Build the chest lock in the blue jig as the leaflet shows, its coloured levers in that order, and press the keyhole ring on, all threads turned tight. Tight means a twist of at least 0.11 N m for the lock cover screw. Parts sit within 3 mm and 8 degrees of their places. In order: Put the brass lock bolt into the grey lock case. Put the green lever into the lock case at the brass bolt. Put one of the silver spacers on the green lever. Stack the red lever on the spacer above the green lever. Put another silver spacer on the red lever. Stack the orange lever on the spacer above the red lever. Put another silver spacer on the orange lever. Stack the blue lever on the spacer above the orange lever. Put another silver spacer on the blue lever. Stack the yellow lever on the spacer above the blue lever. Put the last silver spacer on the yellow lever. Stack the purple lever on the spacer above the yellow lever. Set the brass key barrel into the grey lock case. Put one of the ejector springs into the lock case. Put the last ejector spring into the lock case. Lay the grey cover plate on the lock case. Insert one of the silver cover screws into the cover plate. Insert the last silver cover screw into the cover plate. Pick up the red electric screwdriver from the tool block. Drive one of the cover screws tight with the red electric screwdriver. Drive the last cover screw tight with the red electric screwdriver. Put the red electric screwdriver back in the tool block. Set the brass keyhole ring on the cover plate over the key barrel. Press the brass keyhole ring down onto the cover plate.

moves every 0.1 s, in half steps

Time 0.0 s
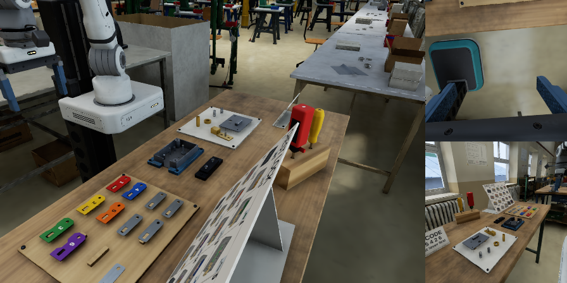C531 R393568403500600500451500413110e395473489

hold
B504500500
B514500500
B526500500
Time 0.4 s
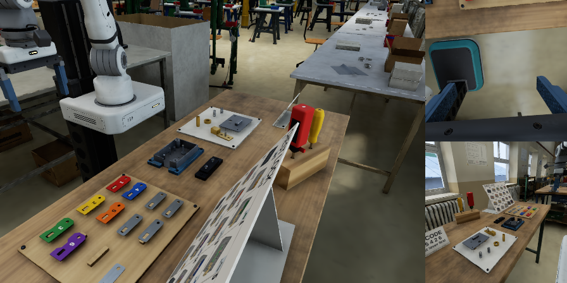C531 R395568401501600500451500413110e397473488

B535500500
B537500500
B531500500
B520500500
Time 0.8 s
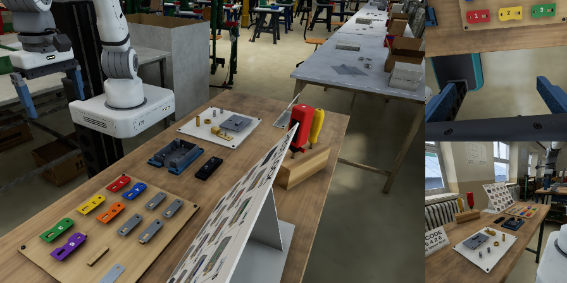C531 R408568394500600500451500413110e409473482

hold
hold
hold
hold
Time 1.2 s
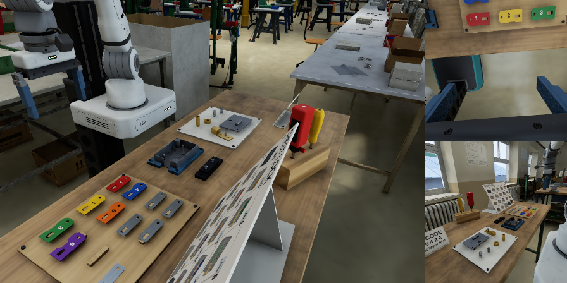C531 R408568394500600500451500413110e411473481

hold
hold
R515506513500506500460
R535512528500512500460
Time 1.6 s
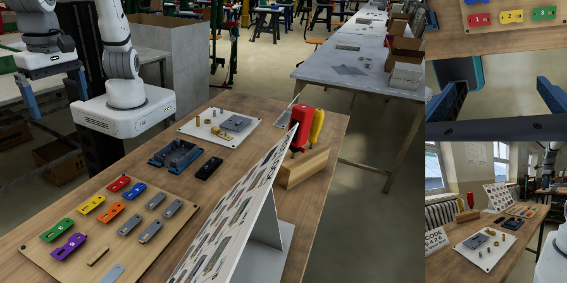C531 R410569395501600500449500414107e411473481

R561522550500524500460
R580530564500534500460
R595536576500546500460
R600536580500554500460
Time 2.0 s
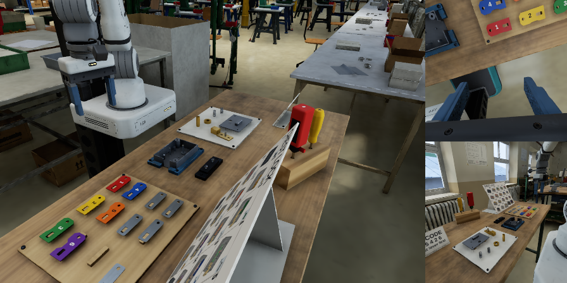C531 R427575408500600500429500430071e413471488

R601536582501562498467
R599538581499566497500
R600538580501570498500
R600536580501570498500
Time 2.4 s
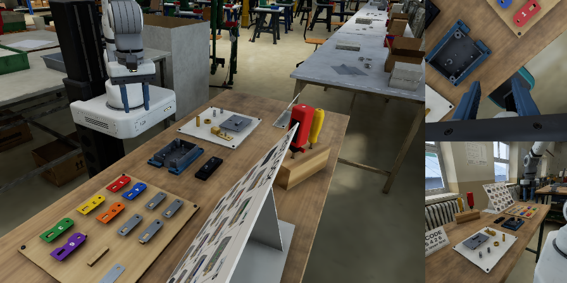C531 R447582424500600500405500469042e415471495

R599536577501572498500
R598536579501572498500
R600536580501570498500
R602538580501568498500
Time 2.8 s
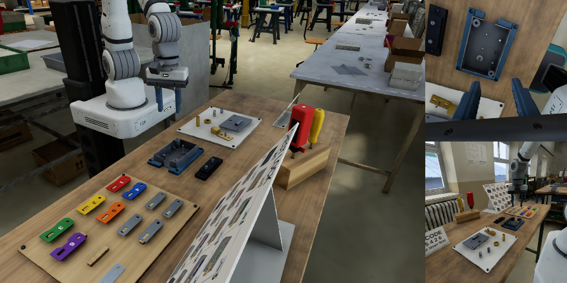C531 R467590439499600499401500517042e419471495

R604538581501566498500
R604538581501562498500
R604536581501554498500
R602538580501546498500
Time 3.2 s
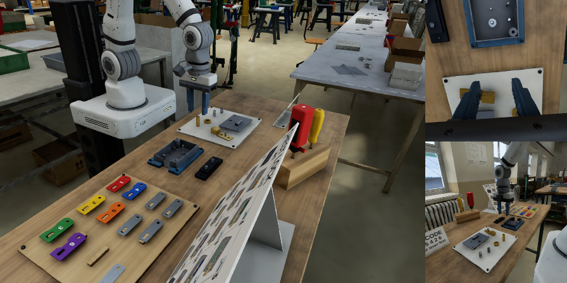C531 R488597455499600499416500554042e430473492

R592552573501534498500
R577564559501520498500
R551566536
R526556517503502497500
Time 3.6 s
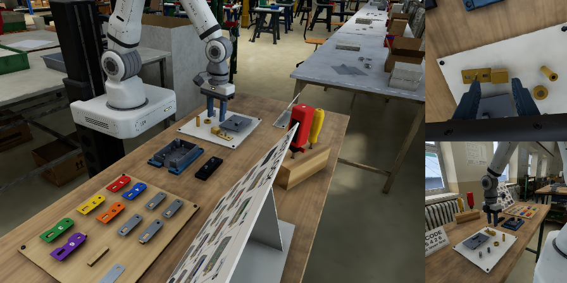C531 R501609465499600499424500564042e445477490

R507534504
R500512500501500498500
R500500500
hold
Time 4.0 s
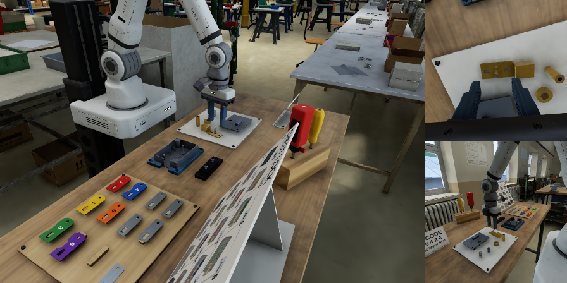C531 R501612466500600500424500565042e449479488

hold
hold
R497488501500482500492
R492480504500464500500
R487478506500444500500
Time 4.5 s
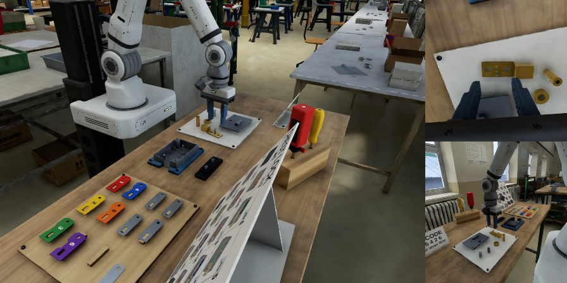C531 R501610466500600500417500555038e447478489

R485486508500434500500
R485494508500428500500
R484498510500428500500
R484500510499428502500
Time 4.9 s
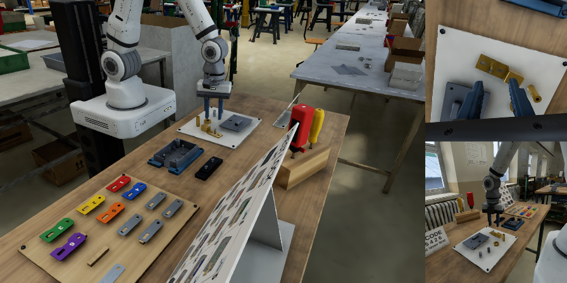C531 R498608468501600500401501511034e444476491

R484500510499428502500
R485500508500428500500
R485500508500426500500
R482504509500426500500
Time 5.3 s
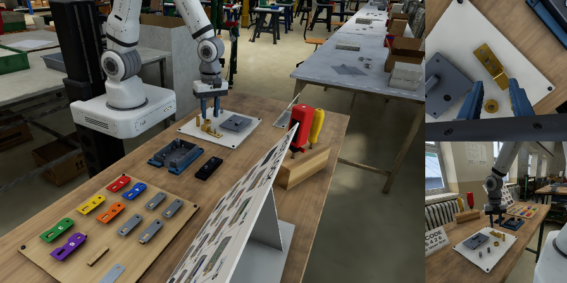C531 R495608469500600500408500462034e442476492

R484510510499428502500
R487518506500438500500
R492522506500450500500
R495516503500470500500
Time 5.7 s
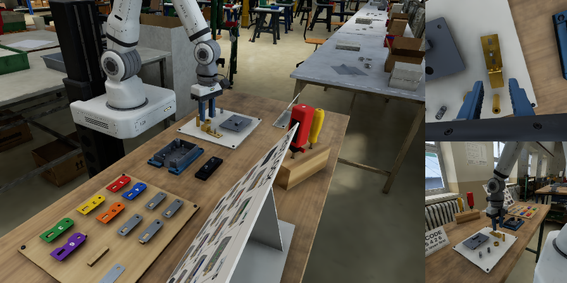C531 R492612471501600500432500426034e442476492

hold
hold
hold
hold
R499516502502502501500
